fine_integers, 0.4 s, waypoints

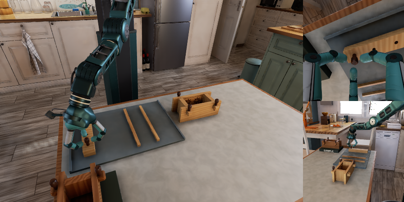R 437 -469 65, 0 0 -100, -37 93 0, 33, tips 0 -25 136, 22 12 137, -21 12 136. Base. Camera 899 -566 534, -62 53 -57, 64 77 2
43688,-46901,6511,-5898,30850,21,3309,0,-2497,13638,2156,1245,13665,-2137,1234,13614,0,0,0

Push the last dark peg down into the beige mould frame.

43626,-46815,6104,-5841,30855,-22,3274,0,-2492,13582,2168,1278,13678,-2113,1216,13599,-5,0,-4
